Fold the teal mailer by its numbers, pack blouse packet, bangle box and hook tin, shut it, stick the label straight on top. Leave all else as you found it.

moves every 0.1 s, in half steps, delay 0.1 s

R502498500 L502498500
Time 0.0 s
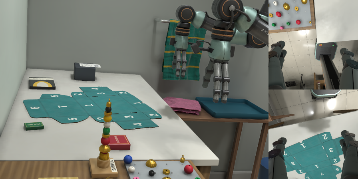C515 R552565604500600500507500400126t500425646i512574647m488574647e630523609 L562554488500600500493500600126t500575645i512426647m488426647e637522492

hold
hold
L502498502
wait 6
R502498502t500498499i500503499m500503499
Rt500490494i500510495m500510495
Rt500481487i500520488m500520488
Rt500477483i500524485m500524485
Rt500482485i500519486m500519486
Rt500490491
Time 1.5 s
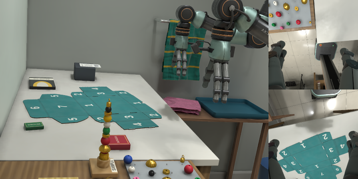C515 R552565604500600500507500400126t500408634i512592637m488592637e630523609 L562554488500600500493500600126t500575645i512426647m488426647e637522492

hold
hold
R502500502500502500500t500501500i500499500m500499500 L502498502500504500500t500499500i500501500m500501500
R506500504498510502500t500509508i500494503m500494503 L506502504500520502500t500491500i500509500m500509500
R511500507496520504500t500510509i500494503m500494503 L510504505502538506500t500488500i500512500m500512500
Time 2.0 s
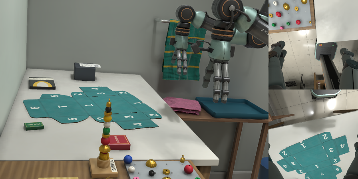C515 R552565604500600500506500400126t500398626i512599631m488599631e630523609 L562555488500600500494500600126t500575645i512426647m488426647e637522492

R513502513496532506500t500505504i500494503m500494503 L515508509503560510500t500489500i500511500m500511500
R515502515495540508500t500504504i500496503m500496503 L517508511503578512500t500492500i500511500m500511500
R519502515493542509500t500503502i500496502m500496502 L519510513501584512500t500494500i500511500m500511500
R519500515492544507500t500502502i500499501m500499501 L519508513501586512500t500494500i500511500m500511500
R517498515492542507500t500501501 L519506515499586514500t500494500i500511500m500511500
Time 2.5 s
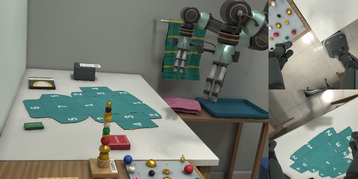C515 R556566607493600496473495404126t500408635i512589636m488589636e638525614 L566557491492600504555501583095t500559646i512446647m488446647e646525491

R517498513492542507500 L519506515497586516500t500493500i500511496m500511496
R519496513490542507500 L521506517497586516500t500492499i500511491m500511491
R521494511490540507500 L521502517495584516500t500492500i500513485m500513485
R523494510488540505500 L521502519493586519500t500491496i500510488m500510488
R521494509488540505500 L521500519493584519500t500491492i500504493m500504493
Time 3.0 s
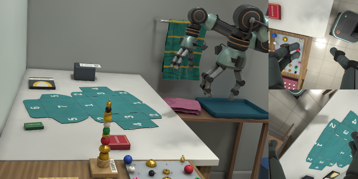C515 R560566610486599493443486419126t500409635i512590636m488590636e645527619 L570559495485598510595512527068t500549646i512464638m488464638e655526490

R521492507488540503500 L523498518491584521500t500491489i500501497m500501497
R521490507488540503500 L521498519491584521500t500490488
R522488504486540503500 L524498520490584523500t500491497i500504499m500504499
R522488504486540503500 L524494522490584523500t500502502i500501500m500501500
R522486502484538503500 L524492522488582525500t500501499
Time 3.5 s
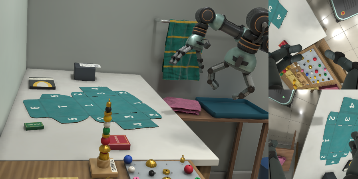C515 R565564612479597488418476448126t500409635i512590636m488590636e653527624 L575559500477596517583529453046t500533633i512469630m488469630e665526489

R522486500484538503500 L524492522486584527500t500498498i500501500m500501500
R524484500484538501500 L526492522486582527500t500491496i500505498m500505498
R524484498484536501500 L524490520486578527500t500499497i500499500m500499500
R522484498486530501500 L521490519488566525500
R518488497488522499500 L517490515491550519500
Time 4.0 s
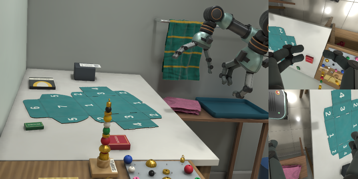C515 R571559611472594482406469486126t500409635i512590636m488590636e664526631 L581557506470592526514532406041t500530630i512472630m488472630e676524487

R510492499494512498500 L511494509495526510500
R504496500 L504498504498510504500
hold
hold
hold
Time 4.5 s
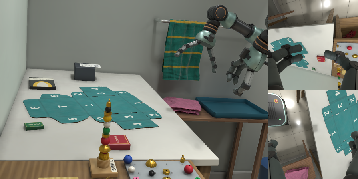C515 R572558611471594481405469494126t500409635i512590636m488590636e665526631 L583556508468590529496529404046t500532630i512470630m488470630e678524486

hold
R504498500 L504496500
R504498502 L506496500
R504498502
hold
hold
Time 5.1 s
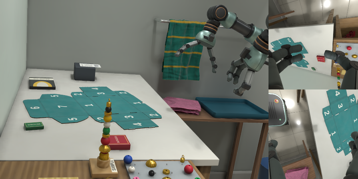C515 R572558611471594481405469494126t500409635i512590636m488590636e665526632 L583556508468590529497530405046t500532630i512470630m488470630e678523486

R502498500
B503496501
B508489503
B515480506
R497502508498500500500 B521473508
B528465510
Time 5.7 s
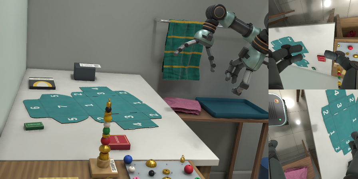C515 R570558613471594481405469493126t500409635i512590636m488590636e661526635 L581555510468590529497530405046t500532630i512470630m488470630e676523489

B532460512
B536454514
B539450515
B541448516
B544446517
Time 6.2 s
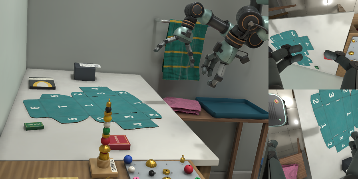C515 R548558630472594479406469489126t500409635i512590636m488590636e639526656 L564555527467590527502530405046t500532630i512470630m488470630e660523510

B544445517
B543445516
B541448515
B539450515
B536454514
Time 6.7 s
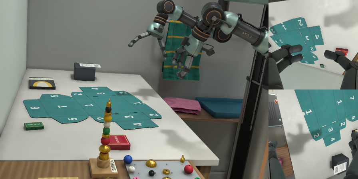C515 R516558651473594477406469483126t500409635i512590636m488590636e603526685 L539556550465590525508529405046t500532630i512470630m488470630e634523541

B532459512
B528465511
B522472509
B517478507
B510487504
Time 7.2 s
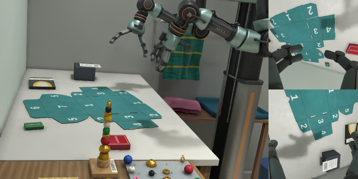C515 R497558662474594476407469479126t500409635i512590636m488590636e586526697 L524555562464590523512529405046t500532630i512470630m488470630e622523554

hold
R507496495
hold
hold
hold
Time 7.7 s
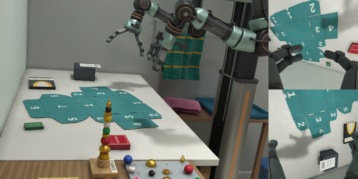C515 R495558663474594476407469478126t500409635i512590636m488590636e582526699 L522555563464590523513530405046t500532630i512470630m488470630e620523557

hold
hold
hold
hold
hold
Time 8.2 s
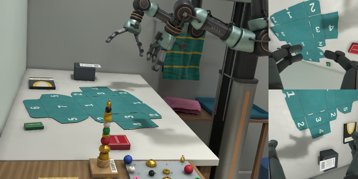C515 R494558663474594476407469478126t500409635i512590636m488590636e582526699 L521556563464590523513529405046t500532630i512470630m488470630e619523557

R502508500e500510500 L502508500e500510500
R500524502e500524500 L500524502e500524500
R502540502e502538500 L502540502e500538502
R502550500e502542498 L502550500e502542502
R502552500e504544498 L502552500e502544502
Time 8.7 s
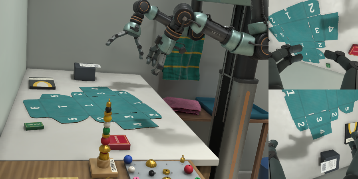C515 R494563663474594476407469478126t500409635i512590636m488590636e582530699 L522560563464590523513530405046t500532630i512470630m488470630e619528557

R502546500e502542500 L502546500e500544502
R502540500e500542500 L502540500e500542500
R502536500e500542500 L502536500e500542498
R502534500e498542500 L502534500e500542498
R502526500e496542502 L502526500e496542496
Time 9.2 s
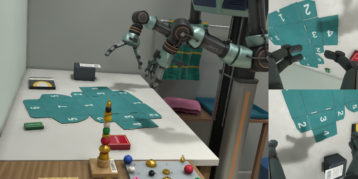C515 R494575663474594476407469478126t500409635i512590636m488590636e583541699 L522573563464590523513530405046t500532630i512470630m488470630e619539557

R502512500e496526502 L502512500e496526496
hold
hold
hold
hold
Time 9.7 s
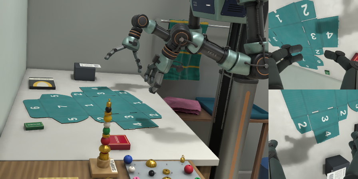C515 R494579663474594476407469478126t500409635i512590636m488590636e582547699 L522576563464590523513529405046t500532630i512470630m488470630e619545557

R480514500504496496500
R456530498511492491500
R428546493517488486500
R415554490522486482500
R409558489524484480500
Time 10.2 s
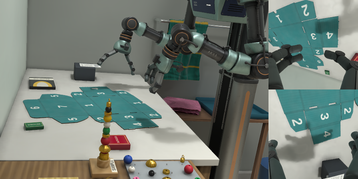C515 R483587662483597483407478470126t500409635i512590636m488590636e571548693 L522576563464590523513530405046t500532630i512470630m488470630e619545557

R412556492522484480500
R428546493518486484500
R444536497515488489500
R468522499511494495500 L504498502
R490506499504498498500
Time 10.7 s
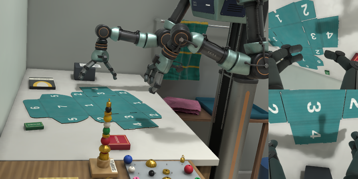C515 R463600661500600500410500456126t500409635i512590636m488590636e541542680 L522577563464590523513530405046t500532630i512470630m488470630e619544557

hold
hold
R502514502
R502528502
R502542502
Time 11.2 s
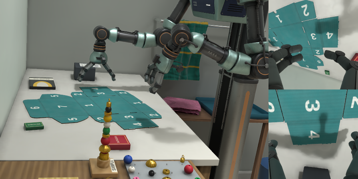C515 R463603661500600500410500456126t500409635i512590636m488590636e541541679 L522577563464590523513530405046t500532630i512470630m488470630e619544557

R502546500
R502538500
R502524500
hold
R502502502
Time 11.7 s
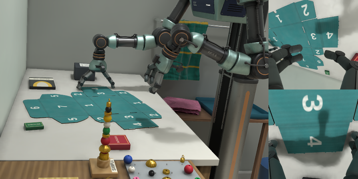C515 R463611661500600500410500456126t500409635i512590636m488590636e540541679 L522577563464590523513530405046t500532630i512470630m488470630e619544557

hold
hold
Rt500506504i500496503m500496503
Ri500495504m500495504
Rt500506504
Rt500505504i500495504m500495504
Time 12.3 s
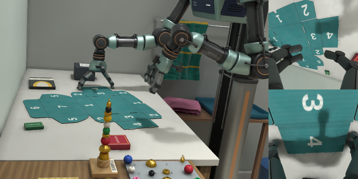C515 R463611661500600500410500456126t500412638i512588638m488588638e540541679 L522577563464590523513530405046t500532630i512470630m488470630e619544557

Rt500505504i500494504m500494504
Rt500507504i500493504m500493504
Rt500509505i500492504m500492504
R502502500i500493504m500493504
Ri500493504
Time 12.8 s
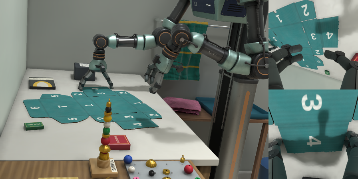C515 R463611661499600500410499456126t500416641i512582642m488582642e540541679 L522577563464590523513530405046t500532630i512470630m488470630e619544557

Rt500507503i500494503m500494503
Rt500502500i500497501m500492503
hold
Rt500502501i500497501m500498501
Rt500507504i500494503m500496502
Rt500509504i500493503m500495502
hold
Rm500494503
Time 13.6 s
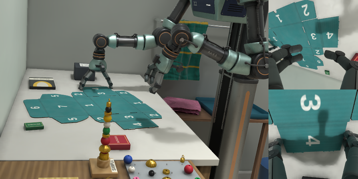C515 R463610661499600500410499456126t500418642i512579644m488579644e540541679 L522577563464590523513530405046t500532630i512470630m488470630e619545557

Rt500507503
hold
R506506503
R516506506500504498500
R529506511500508498500
R545506516500512498500
R556504519500516500500
R560506520500518500500
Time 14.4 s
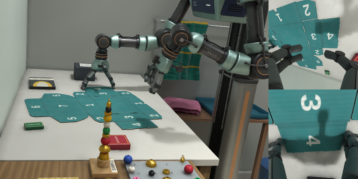C515 R467610662499600500408499460126t500419642i512579644m488579644e545543681 L522577563464590523513530405046t500532630i512470630m488470630e619545557

R558506520500518498500
R559506518500516498500
R559506516500516498500
R551506513500514498500
R539506510500512498500
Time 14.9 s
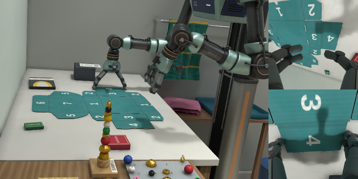C515 R481610666499600500403499475126t500419642i512579644m488579645e559547685 L522577563464590523513530405046t500532630i512470630m488470630e619545557

R526506506
R514506503
hold
hold
Rt500504502i500494503m500495502
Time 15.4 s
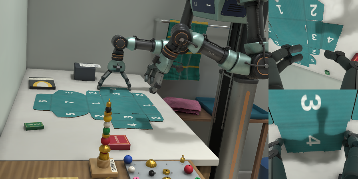C515 R486610667499600500402499480126t500420642i512579644m488579644e564548686 L522577563464590523513530405046t500532630i512470630m488470630e619545557

Rt500501501i500498501m500498501
Rt500499500i500501500m500501500
Rt500498499i500502499m500502499
Rt500497497i500503498m500503498
Rt500495496i500504497m500504497
Rt500487490i500511491m500513489
Rt500485488i500513489m500515487
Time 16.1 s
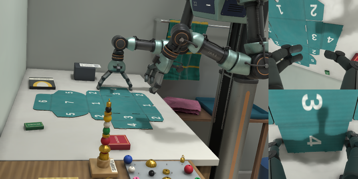C515 R486611668499600500402500480126t500413637i512586640m488586640e564548686 L522577563464590523513530405046t500532630i512470630m488470630e619545557

Rt500491493i500509493m500511490
Rt500499499i500503498m500503498
Rt500502502m500502499
Rt500502502
hold
Ri500499500
R502494502
R502476502
